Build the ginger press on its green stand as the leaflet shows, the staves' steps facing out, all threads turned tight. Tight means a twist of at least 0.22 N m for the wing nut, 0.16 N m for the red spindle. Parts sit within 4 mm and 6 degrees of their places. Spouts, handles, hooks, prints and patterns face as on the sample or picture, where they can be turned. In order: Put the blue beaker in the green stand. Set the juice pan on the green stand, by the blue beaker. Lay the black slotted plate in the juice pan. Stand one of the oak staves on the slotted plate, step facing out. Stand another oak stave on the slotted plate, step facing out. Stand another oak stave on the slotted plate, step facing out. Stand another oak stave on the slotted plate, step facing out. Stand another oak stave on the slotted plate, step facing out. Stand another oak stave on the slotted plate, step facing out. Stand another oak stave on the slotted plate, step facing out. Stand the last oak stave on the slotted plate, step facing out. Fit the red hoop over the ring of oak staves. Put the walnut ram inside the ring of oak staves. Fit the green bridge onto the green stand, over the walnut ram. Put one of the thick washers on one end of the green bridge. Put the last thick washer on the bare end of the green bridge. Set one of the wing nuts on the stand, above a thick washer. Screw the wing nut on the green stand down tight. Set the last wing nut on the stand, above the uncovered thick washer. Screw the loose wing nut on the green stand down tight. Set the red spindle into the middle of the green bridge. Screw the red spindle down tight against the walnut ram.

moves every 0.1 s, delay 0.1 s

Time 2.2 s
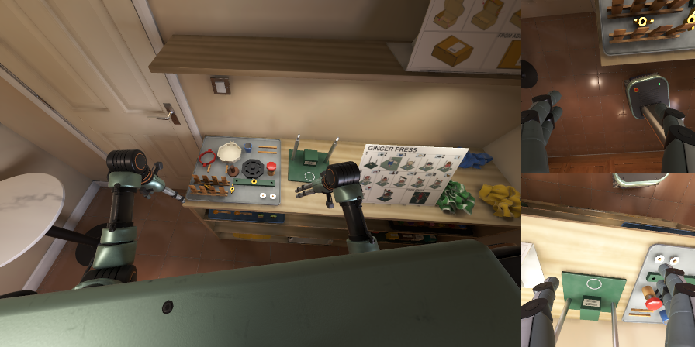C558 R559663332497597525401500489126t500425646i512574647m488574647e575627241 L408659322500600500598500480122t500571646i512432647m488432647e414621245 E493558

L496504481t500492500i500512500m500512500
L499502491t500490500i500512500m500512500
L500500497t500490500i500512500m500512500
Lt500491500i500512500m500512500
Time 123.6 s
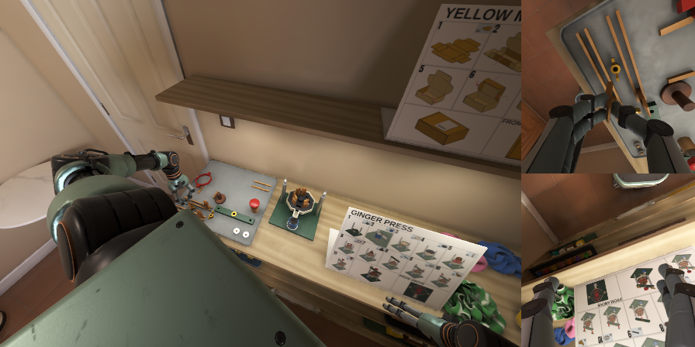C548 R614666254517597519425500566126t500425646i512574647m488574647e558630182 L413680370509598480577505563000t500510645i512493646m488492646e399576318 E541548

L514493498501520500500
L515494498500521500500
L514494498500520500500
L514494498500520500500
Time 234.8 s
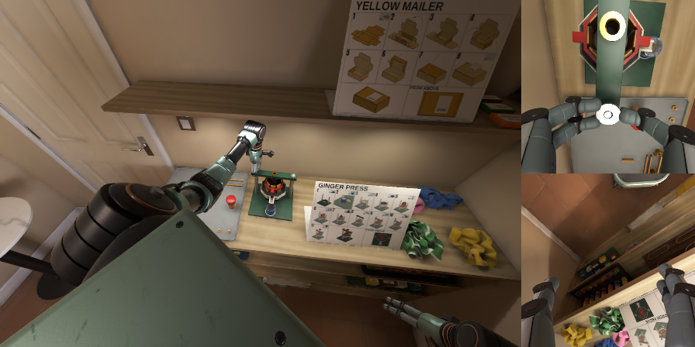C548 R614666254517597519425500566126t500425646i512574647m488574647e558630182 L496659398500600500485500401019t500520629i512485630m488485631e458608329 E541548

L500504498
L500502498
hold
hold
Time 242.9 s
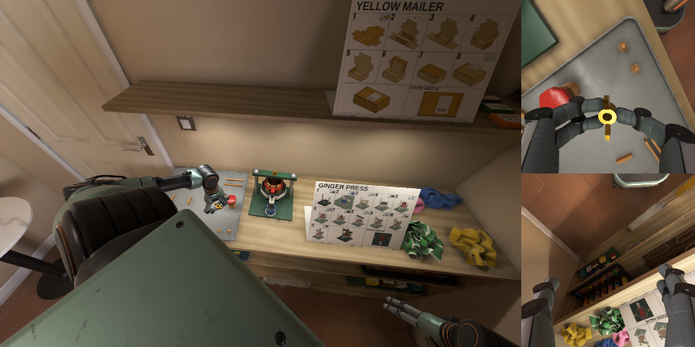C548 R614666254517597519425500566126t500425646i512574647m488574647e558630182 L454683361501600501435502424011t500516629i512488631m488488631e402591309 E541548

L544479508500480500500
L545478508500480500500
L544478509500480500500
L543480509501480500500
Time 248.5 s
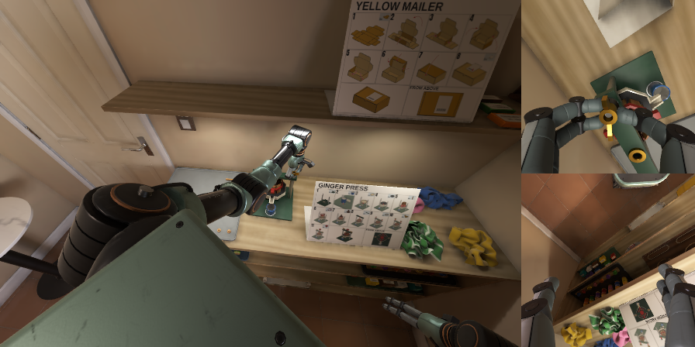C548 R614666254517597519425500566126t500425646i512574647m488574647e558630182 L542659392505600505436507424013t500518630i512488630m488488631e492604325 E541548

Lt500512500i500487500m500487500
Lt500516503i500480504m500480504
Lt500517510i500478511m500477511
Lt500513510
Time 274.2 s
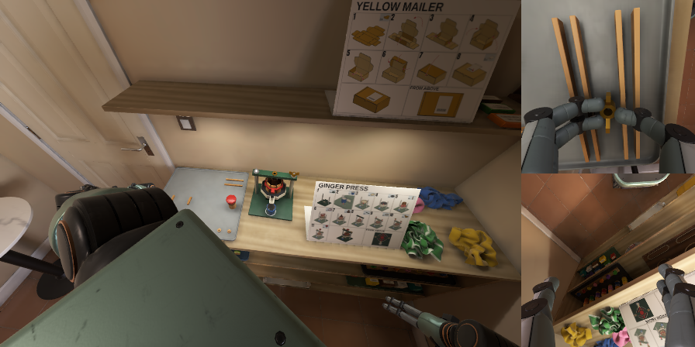C548 R614666254517597519425500566126t500425646i512574647m488574647e558630182 L382706358500600500474500403011t500516629i512488631m488488631e399591304 E541548

hold
hold
L500492499
L501485499
L503480501500499500500
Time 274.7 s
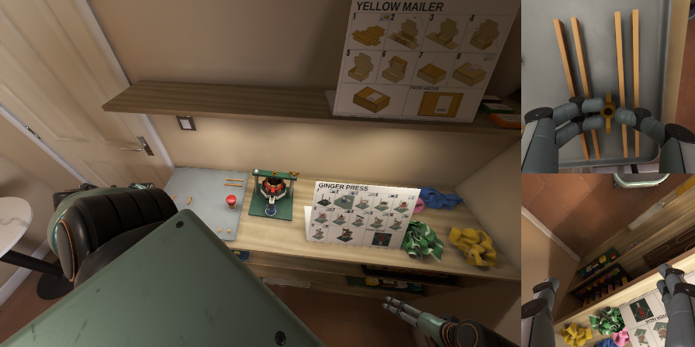C548 R614666254517597519425500566126t500425646i512574647m488574647e558630182 L382704358500600500474500403011t500516629i512488631m488488631e398590304 E541548

L508480505500497500500
L517478512500494500500t500496498i500503498m500503498
L526477520500490500500
L534478527500487500500
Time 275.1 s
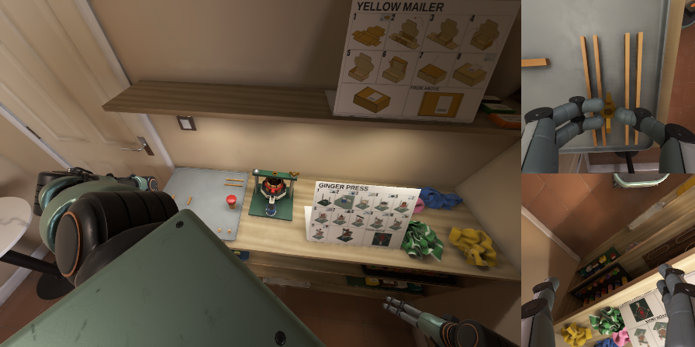C548 R614666254517597519425500566126t500425646i512574647m488574647e559630182 L387696362500600500480500402011t500516629i512488631m488488631e395580308 E541548

L538479530500485500500
L543479530500484499500
L545478526500484499500
L545478521500485500500
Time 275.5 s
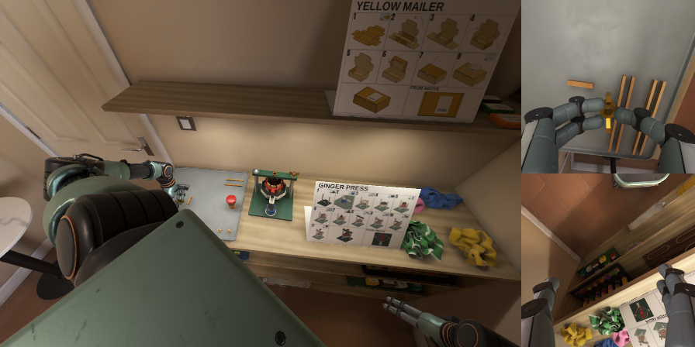C548 R614666254517597519425500566126t500425646i512574647m488574647e558630182 L402688374500600500501500400011t500516629i512488631m488488631e397576314 E541548

L548476518500485500500
L549476513500485500500
L550476510500485500500
L551475507501486500500
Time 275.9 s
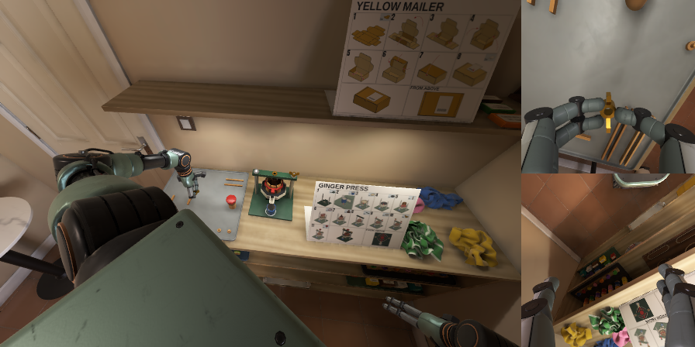C548 R614666254517597519425500566126t500425646i512574647m488574647e558630182 L422679381500600500522500403011t500516629i512488631m488488631e400576318 E541548

L550475505500486500500
L549475504500486500500
L551475504500486499500
L550476504500486500500
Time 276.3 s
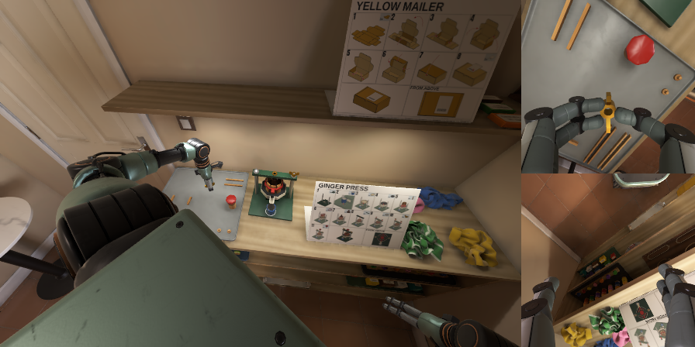C548 R614666254517597519425500566126t500425646i512574647m488574647e558630182 L443669384499600500541500409011t500516629i512488631m488488631e404581320 E541548

L551477505500486500500
L551478506500486500500
L552479508500485500500
L552481509500484500500
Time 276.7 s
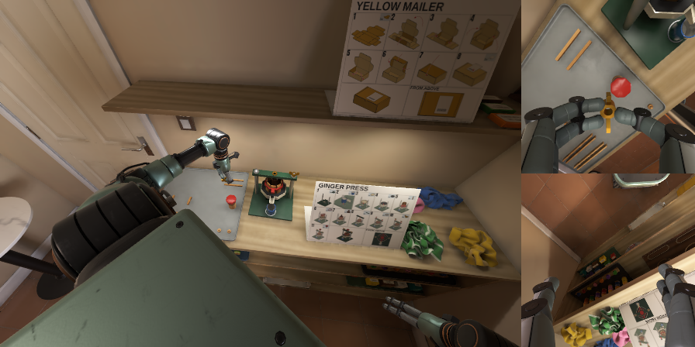C548 R614666254517597519425500566126t500425646i512574647m488574647e558630182 L464660387500600499559500419011t500516629i512488631m488488631e416596322 E541548

L553483511500484500500
L550485512501485500500
L547487514501485500500
L539491513500487500500
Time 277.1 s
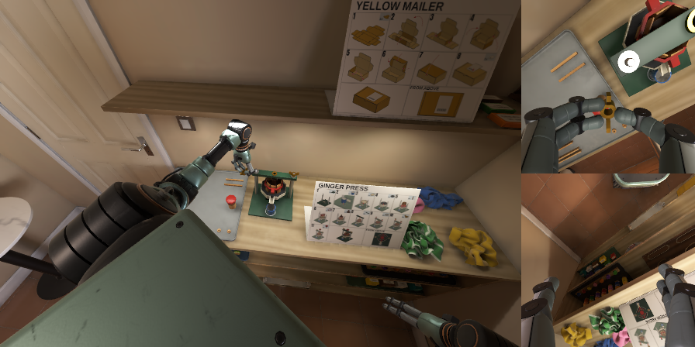C548 R614666254517597519425500566126t500425646i512574647m488574647e558630182 L485654392500600499576500434011t500516629i512488631m488488631e439607326 E541548

L531495512500490500500
L519499510501494500500
L510501508501497500500
L503500504
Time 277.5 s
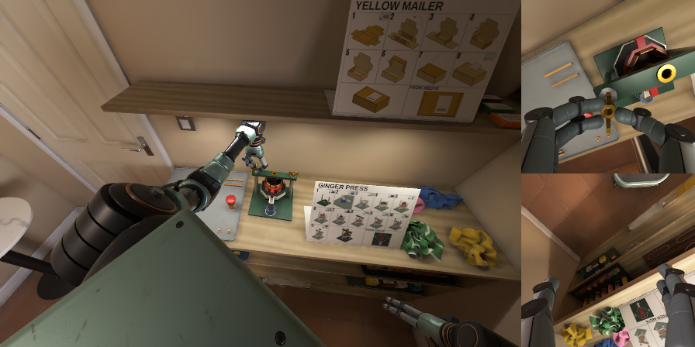C548 R614666254517597519425500566126t500425646i512574647m488574647e557630181 L496652398500600499583500445011t500516629i512488631m488488631e456607330 E541548

L501499501
hold
hold
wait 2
L499499499
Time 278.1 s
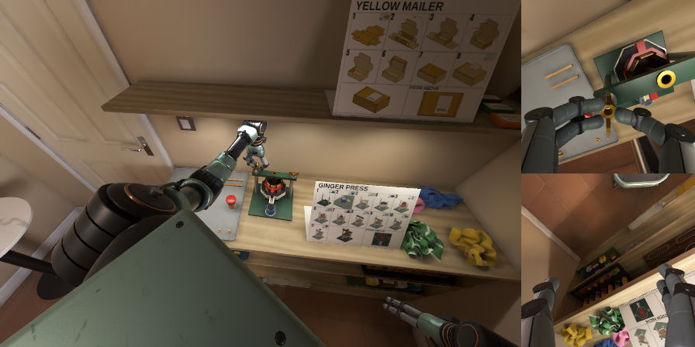C548 R614666254517597519425500566126t500425646i512574647m488574647e558630181 L497653399500600499584500445011t500516629i512488631m488488631e458607330 E541548

hold
hold
L499499499
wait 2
L500499498499500499500
L499499497497500496500
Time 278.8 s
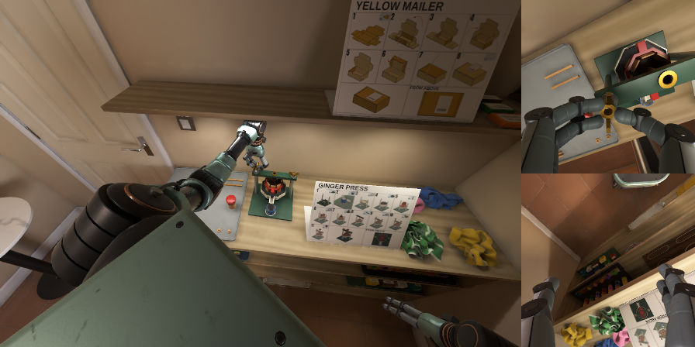C548 R614666254517597519425500566126t500425646i512574647m488574647e558630181 L497653399500600499584500445011t500516629i512488631m488488631e458607330 E541548

L499499497496500495500
L499500498
L500501499
L500502498
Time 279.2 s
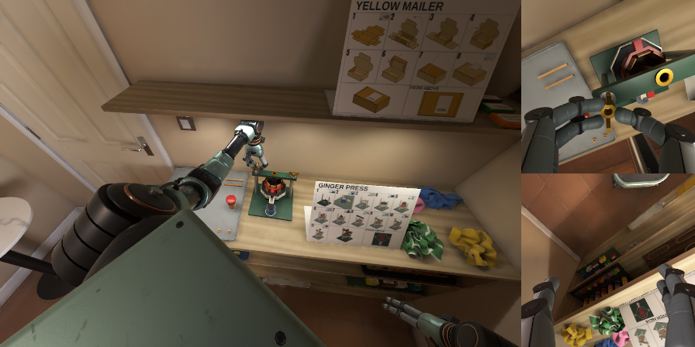C548 R614666254517597519425500566126t500425646i512574647m488574647e558630181 L497653398504600495583494445011t500516629i512488631m488488631e457606331 E541548

L500503498
L500503498
L500504499
L499504499
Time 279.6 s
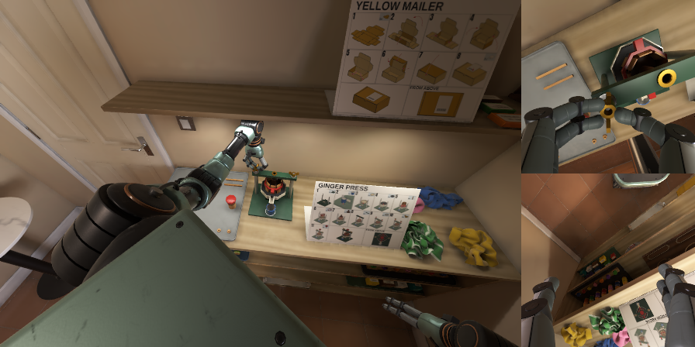C548 R614666254517597519425500566126t500425646i512574647m488574647e558630181 L497655398504600495583494445011t500516629i512488631m488488631e457606331 E541548

L500503498t500497499m500505497
L500499498t500496499i500504498
hold
hold
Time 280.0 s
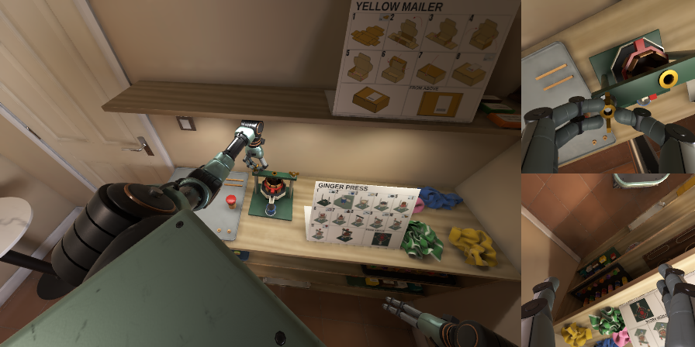C548 R614666254517597519425500566126t500425646i512574647m488574647e558630182 L497655399505600496583494445011t500516629i512488631m488487631e457606331 E541548

hold
hold
hold
L500499498500518500500i500505498m500506497
L500499498500537500500
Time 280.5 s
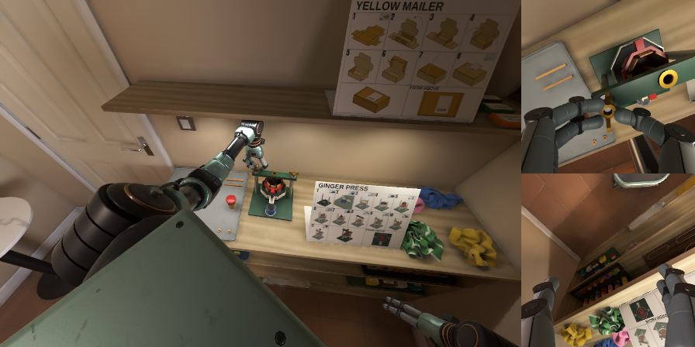C548 R614666254517597519425500566126t500425646i512574647m488574647e558630182 L497655398505600495583494445011t500515629i512488631m488487631e457606331 E541548

L500499498500547500500
L500499498500547500500
L500499498500547500500
L500499498501547500500
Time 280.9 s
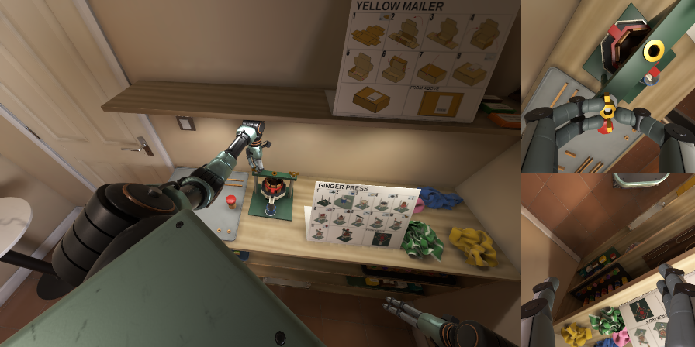C548 R614666254517597519425500566126t500425646i512574647m488574647e558630181 L497655398501600493540493409011t500516630i512488631m488488631e460605331 E541548

L500499498501547500500
L500499498500548500500
L500499498500547500500
L500499498500543500500i500504498m500504498
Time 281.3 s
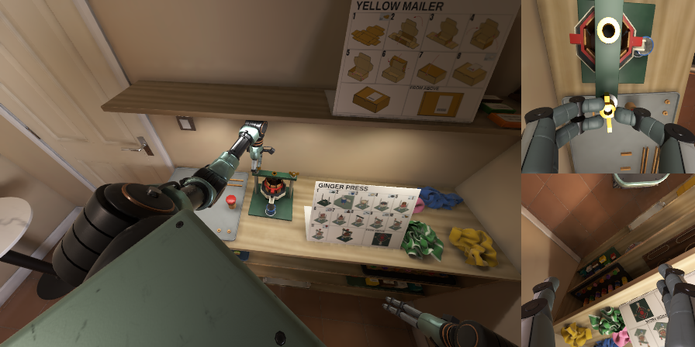C548 R614666254517597519425500566126t500425646i512574647m488574647e558630181 L497655398497600494474494404011t500516630i512488631m488488631e462606331 E541548

L500499498500528500500t500499499i500501499m500501499
L500499498500512500500t500501500i500499500m500499500
Lt500502500i500497500m500498500
Lt500504500i500496500m500496500
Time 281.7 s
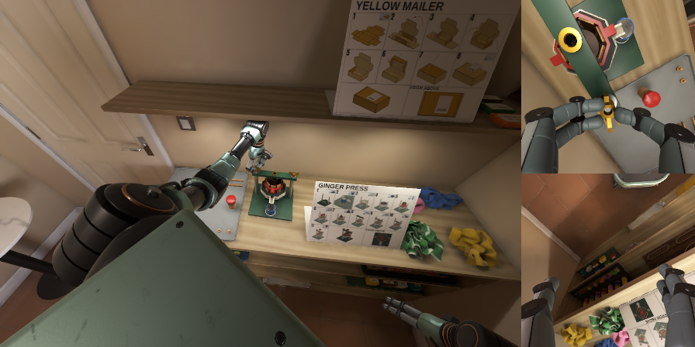C548 R614666254517597519425500566126t500425646i512574647m488574647e558630181 L497655398495600496437493423011t500516629i512488631m488487631e462606331 E541548

Lt500505500i500494500m500494500
Lt500512501i500487500m500487500
Lt500517504i500480505m500480505
Lt500518509i500482508m500482508
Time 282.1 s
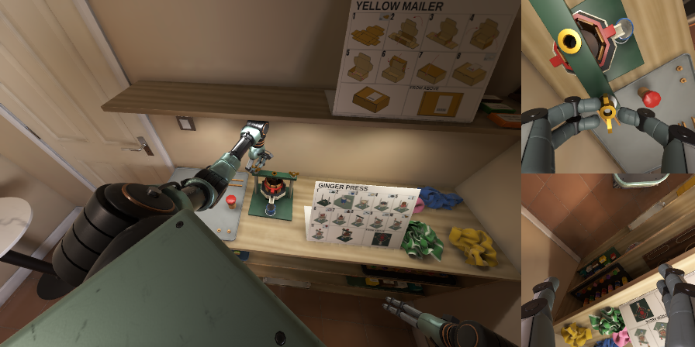C548 R614666254517597519425500566126t500425646i512574647m488574647e558630182 L497655398495600496437493423023t500521630i512482631m488481631e462606331 E541548

Lt500513509
Li500491506m500491506
hold
hold
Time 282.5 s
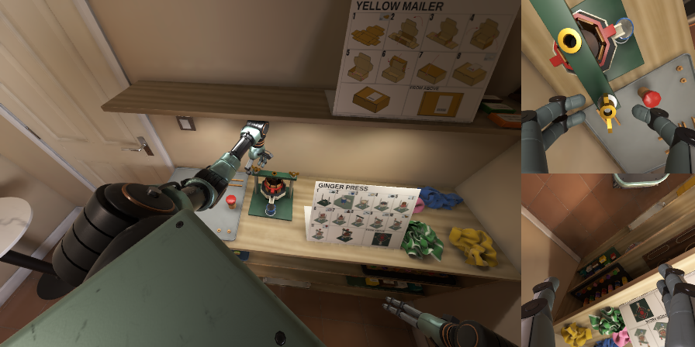C548 R614666254517597519425500566126t500425646i512574647m488574647e558630181 L497655398495600496437493423059t500540639i512463639m488463639e462606331 E541548

hold
hold
hold
Lt500501500
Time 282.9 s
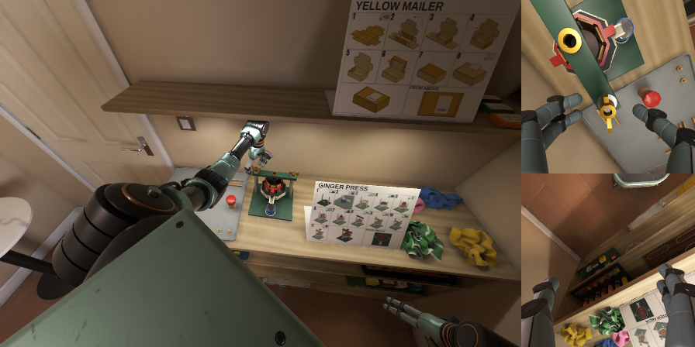C548 R614666254517597519425500566126t500425646i512574647m488574647e558630182 L497655398495600496437494423064t500540640i512460641m488459641e462606331 E541548

L499497498501500498500
L499496498503500497500
L498496497503500497500
L499496497502500497500
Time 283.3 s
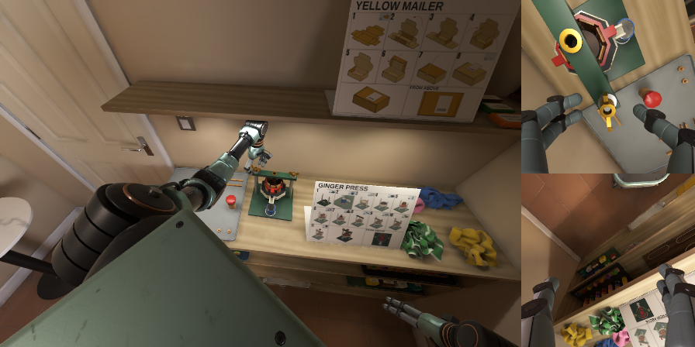C548 R614666254517597519425500566126t500425646i512574647m488574647e557630181 L496655398497600497437496422064t500541640i512460641m488459641e460607330 E541548

L499497498501500498500
L500497499501500499500
hold
hold
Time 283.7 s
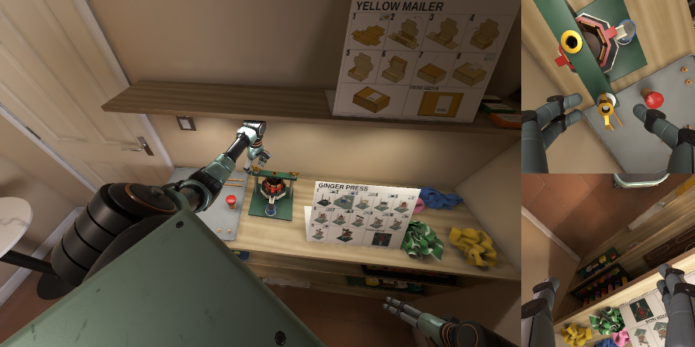C548 R614666254517597519425500566126t500425646i512574647m488574647e558630182 L496654398500600500437500422064t500541640i512460641m488459641e458607330 E541548

L500499506
L501499514
L502499517
L502499517500499500500
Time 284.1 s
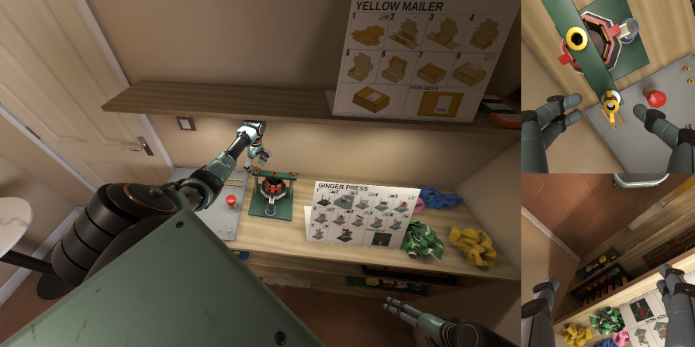C548 R614666254517597519425500566126t500425646i512574647m488574647e558630182 L497654401500600500437500422064t500541640i512460641m488459641e460606331 E541548

L502499521501492500500
L503499524501484500500
L507498520501480500500
L511498513500480500500
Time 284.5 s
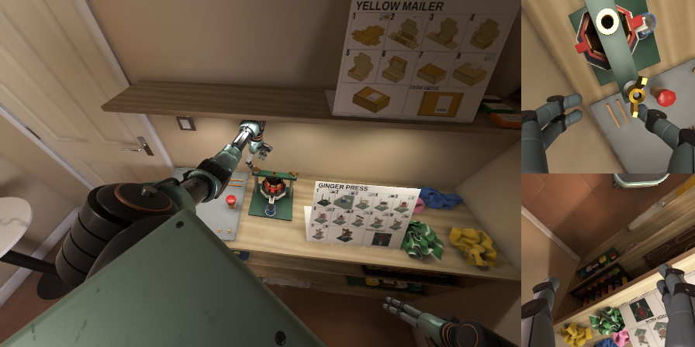C548 R614666254517597519425500566126t500425646i512574647m488574647e558630182 L498654410500600499446500416066t500543640i512460641m488459641e467599337 E541548

L514499504500480500500
L514499496501480500500t500497499
L510499486501480500500t500497499
L504499480500480500500t500498500
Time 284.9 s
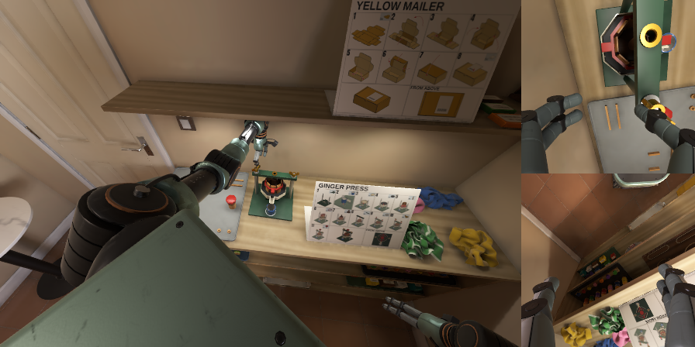C548 R614666254517597519425500566126t500425646i512574647m488574647e558630181 L502654413500600500472500404065t500542640i512460641m488459641e473594339 E541548

L496499477500479500500
L487499477500479500500
L479500481500480500500t500503501
L474500487500480500500
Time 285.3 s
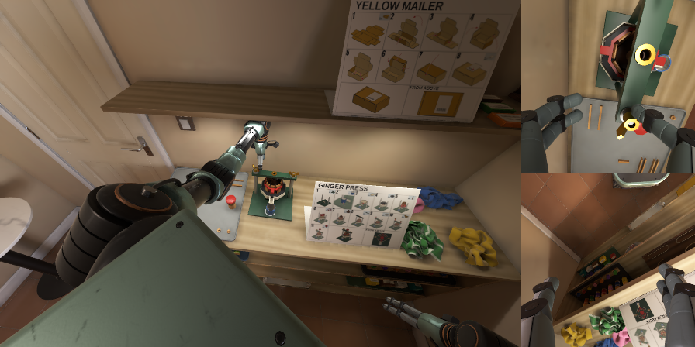C548 R614666254517597519425500566126t500425646i512574647m488574647e557630181 L501654405500600500501500400061t500538640i512460641m488459641e466602334 E541548

L471499496500480500500t500503500
L472499502500480500500t500503500
L476499509500480500500
L482499514500480500500
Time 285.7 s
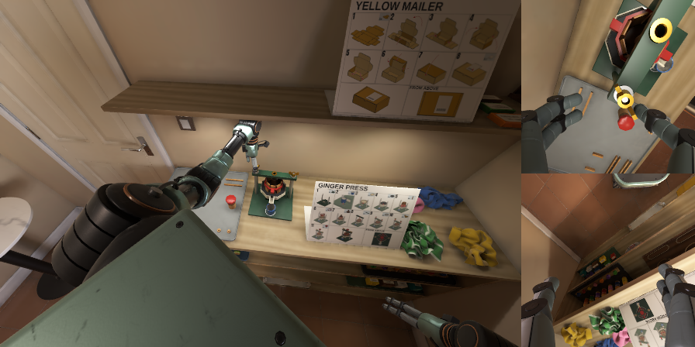C548 R614666254517597519425500566126t500425646i512574647m488574647e558630182 L491654403500600500529500404066t500542640i512460641m488459641e456605332 E541548

L490499517500480500500
L498499516500480500500t500497500
L507499512500481500500t500496500
L513499506501480500500
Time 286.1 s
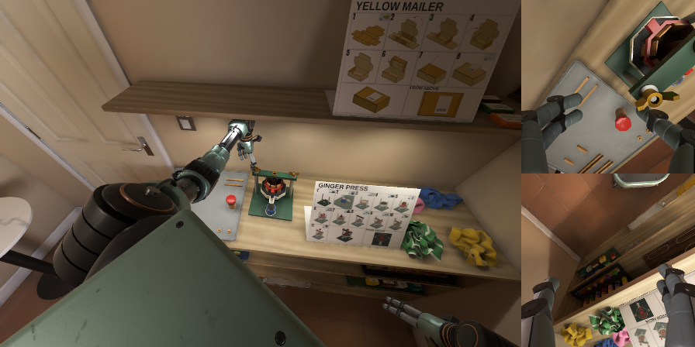C548 R614666254517597519425500566126t500425646i512574647m488574647e558630182 L486655410500600499556500417068t500544640i512460641m488459641e457600336 E541548

L516499498501480500500t500497499
L517499489501480500500
L514499480500480500500
L509499474500480500500
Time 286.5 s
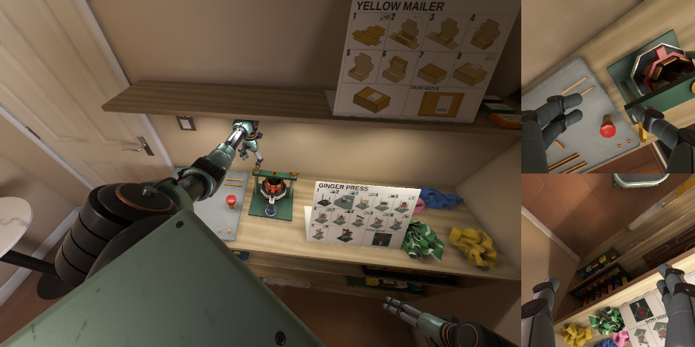C548 R614666254517597519425500566126t500425646i512574647m488574647e558630181 L491654410500600500577500436062t500538639i512460641m488459641e461600336 E541548

L501499471500479500500t500503501
L493499471500480500500
L485499474500480500500t500503501
L480499480500480500500t500502501
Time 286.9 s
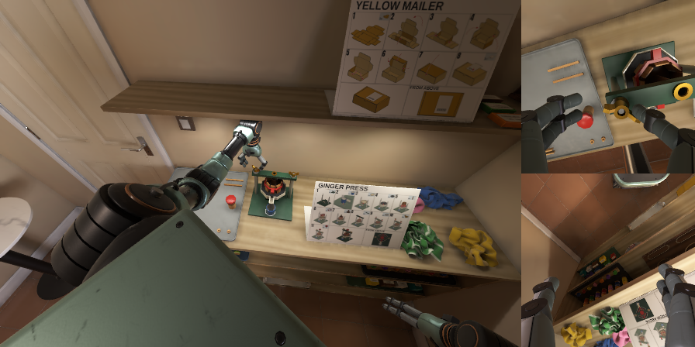C548 R614666254517597519425500566126t500425646i512574647m488574647e557630181 L492655400500600500592500461063t500540640i512460641m488459641e454607330 E541548

L477499487499480500500
L477499495499481500500
L481500505500485500500
L487500513500489500500t500497499
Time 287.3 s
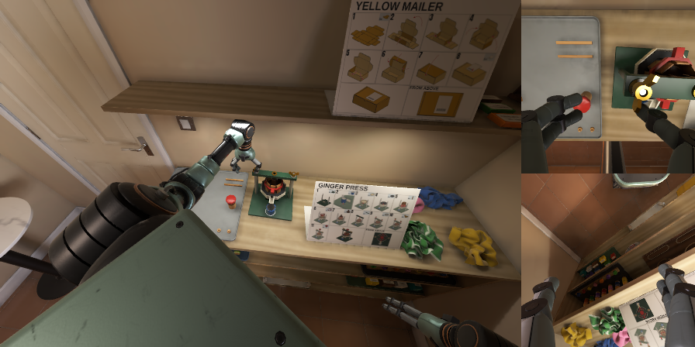C548 R614666254517597519425500566126t500425646i512574647m488574647e558630182 L484655394500600500599500488067t500544641i512460641m488459641e443607327 E541548

L495499518500494500500
L503499519t500497499
L511499517t500498499
L516499513t500499500
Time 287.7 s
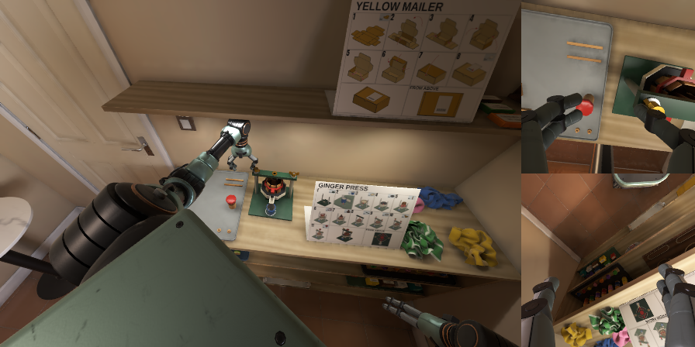C548 R614666254517597519425500566126t500425646i512574647m488574647e558630182 L482655401500600500600500498064t500541640i512460641m488459641e446605331 E541548

L521499505
L522499496
L519499487t500503500
L514499481
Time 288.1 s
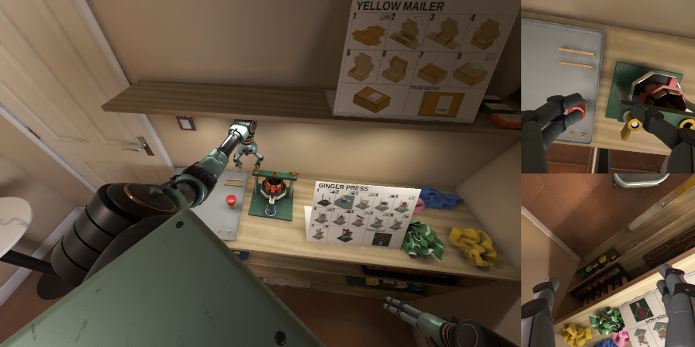C548 R614666254517597519425500566126t500425646i512574647m488574647e558630181 L489655404500600500600500498061t500538640i512460641m488459641e454604332 E541548

L505499478t500504500
L498499477t500503501
L490499480
L484499485t500501501
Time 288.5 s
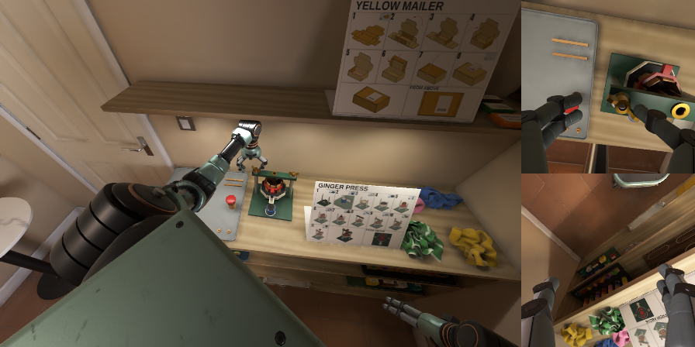C548 R614666254517597519425500566126t500425646i512574647m488574647e557630181 L492655396500600500600500498065t500542640i512460641m488459641e451608328 E541548

L479499492
L478499500t500498500
L481499509
L486500515t500496499
